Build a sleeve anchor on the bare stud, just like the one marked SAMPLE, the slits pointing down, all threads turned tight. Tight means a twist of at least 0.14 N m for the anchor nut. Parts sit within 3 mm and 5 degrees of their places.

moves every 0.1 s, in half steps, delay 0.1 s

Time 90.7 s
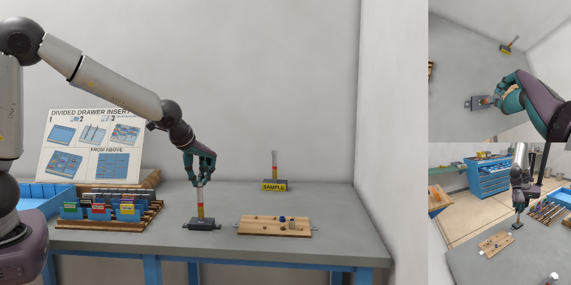C513 R486584500499600499572501570010t515536623i523559624m507562625r490540560l479539555e402486444

R500492502500576498500t502521491i498492497m498487494l500501498
R502492502500574498500t502519493i498493498l500501498
R502494502500574498500t501517494i498495498m499489495r499501498
R502494502500580498500t501515495i499495498l500501499
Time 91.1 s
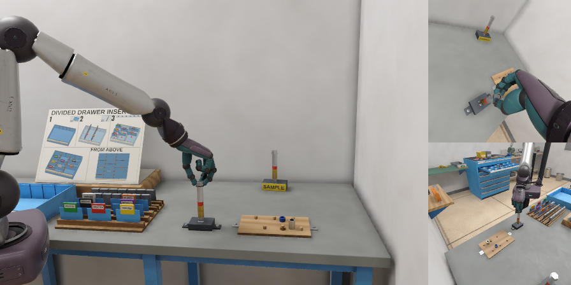C513 R486584501499600500594501533010t515535624i524558624m505562625r491541557l479541552e394485456

R500496500500596498500t501515495r499501499
R500496500498612498500r500502499
R500498498498626498500t501517494
R500498500498636498500
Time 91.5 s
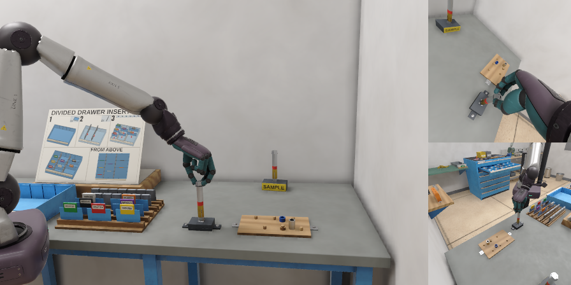C513 R486584501499600501599501484010t515535624i523558624m505562625r490542556l478541551e390487469

R500500498498640498500t501519493i499493498m500487495
R498502498498638500500t501515495i499495498m500490496
R498502498500616502500t500505499i500498500m500497499
R498504498500588502500t500499500i500501500m500501500
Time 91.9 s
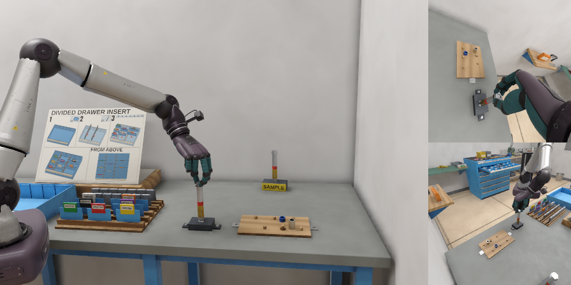C513 R487584501501600500561500421010t515535624i524558624m506562625r490543556l478542551e393496487

R499502496500554502500t500497500i500504500m500503500
Rt500495500i500506500m500505500
Rt501493500i500508500m500506499r500498504l500499501
Rt500494500i500506501m500503500l501498505
